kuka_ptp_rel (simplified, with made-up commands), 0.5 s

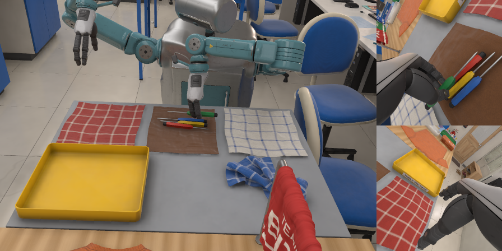R joints 40 109 34 115 -69 93 -145, 442 -371 232, 0 0 -100, 100 0 0, 96, tips 15 -12 123, 21 106 124, 4 106 125. L joints 141 7 -87 113 94 -99 103, 448 -11 63, -19 14 -97, -98 -3 19, 12, tips 15 -32 124, 21 -60 126, 4 -58 125. Torso joints 54. Base. Camera 1446 62 685, -82 -8 -56, -13 99 5

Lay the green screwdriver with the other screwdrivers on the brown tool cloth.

L: PTP_REL {A1 -1.76, A2 -6.32, A3 -1.66, A4 -2.94, A5 -1.45, A6 0.92, A7 3.40}
L: GRIP(0.2)
